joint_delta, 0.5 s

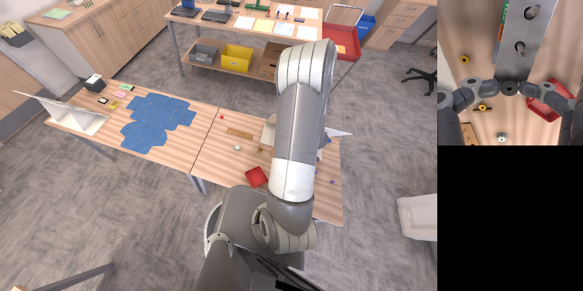R joints -25 43 -43 132 55 36 109, 432 -99 916, 0 0 -100, -99 16 0, 24, tips 0 -25 157, 30 112 168, 0 22 159, -30 113 166. Torso joints 871. Base. Camera 2 177 1722, 45 15 -88, 31 -95 0

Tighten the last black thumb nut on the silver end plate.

R531480537500468468343481t500510496i500509493m500486493r500503497 B500500500
